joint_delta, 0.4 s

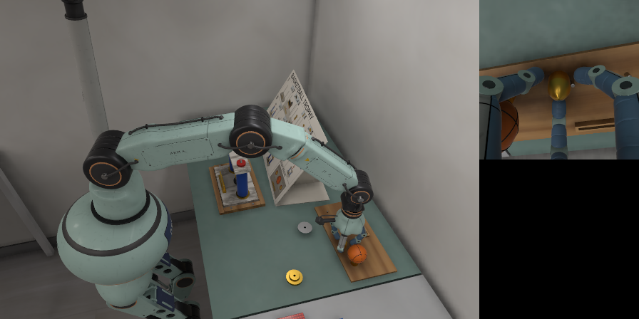R joints 15 65 59 2 50 -65, 611 -169 26, 0 0 -100, 65 76 0, 39, tips 0 -28 146, 24 14 146, -24 14 146. Torso joints 291. Base. Camera 173 -779 1010, 14 73 -66, 97 -22 -4

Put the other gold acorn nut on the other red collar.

R500500501500498500491t500505500i496497500m503498500 B500500500
